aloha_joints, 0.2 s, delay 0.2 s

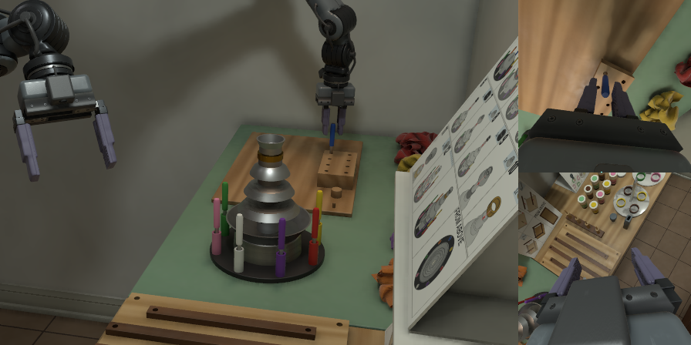R joints -19 58 -22 143 22 -88 61, 371 -336 1197, 56 -32 -77, -50 -87 0, 94. L joints 66 72 -122 70 -36 10 40, 325 627 959, 0 -1 -100, 81 58 0, 29. Torso joints 771. Camera 1033 -952 1561, -47 79 -39, 86 52 2
[1.153, 1.257, -2.121, 1.213, -0.623, 0.172, 0.703, 0.31, -0.324, 1.007, -0.379, 2.503, 0.382, -1.531, 1.060, 1.00, 0.771]

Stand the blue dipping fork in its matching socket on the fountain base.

[1.156, 1.256, -2.122, 1.213, -0.626, 0.173, 0.695, 0.00, -0.324, 1.007, -0.378, 2.503, 0.382, -1.531, 1.059, 1.00, 0.771]
